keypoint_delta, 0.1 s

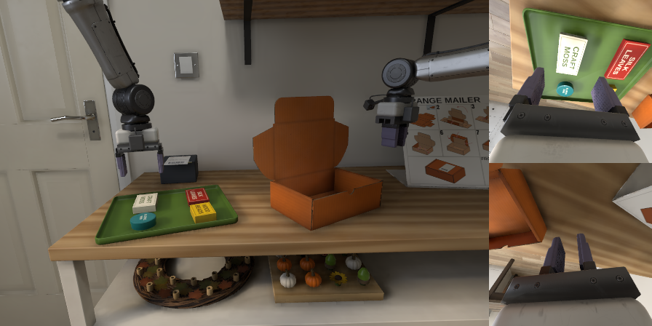R 396 134 716, -1 100 0, 88 1 48, 24. L -268 180 672, 1 100 0, 97 0 24, 81. Base. Camera 288, -1 25 97, 100 3 0

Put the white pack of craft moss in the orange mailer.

R500500500 L495500503500501498499500500 B500500500
